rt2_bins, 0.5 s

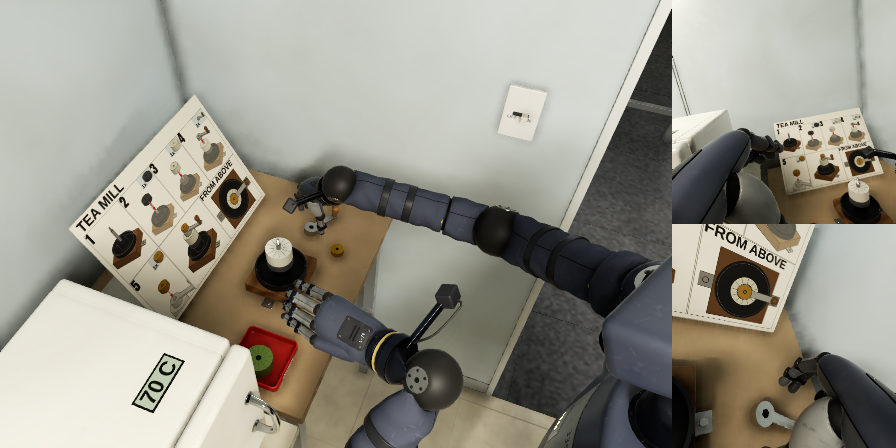R 740 -325 61, -1 0 -100, 88 -48 0, 68, tips 15 5 124, 23 88 125, 7 88 125, -10 41 66, -22 39 60. L 480 -7 333, 52 -42 -74, -85 -26 -45, 96, tips 15 12 123, 21 -106 124, 4 -106 125, -13 -107 122, -28 -104 102. Camera 211 401 1109, 35 -54 -77, -84 -54 0

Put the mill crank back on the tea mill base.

0 134 128 105 139 123 127 164 128 142 128 128 113 128 128 113 128 128 128 128 128 128 128 128 128 128 128 128 128 0 128 128 128 128 128 128 128 128 128 128 128 128 128 128 128
